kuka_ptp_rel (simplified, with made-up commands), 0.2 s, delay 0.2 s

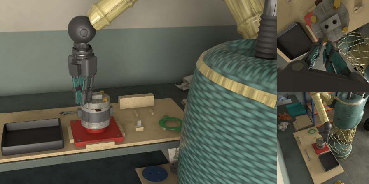R joints 141 10 45 111 136 53 137, 620 59 182, 1 0 -100, -96 -29 -1, 12. Torso joints 551. Base. Camera -247 658 642, 66 -65 -38, -69 -72 3

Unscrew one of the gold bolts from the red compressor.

PTP_REL {A1 -3.08, A2 3.26, A3 3.93, A4 1.04, A5 -4.83, A6 3.71, A7 -21.01}
GRIP(7.3)
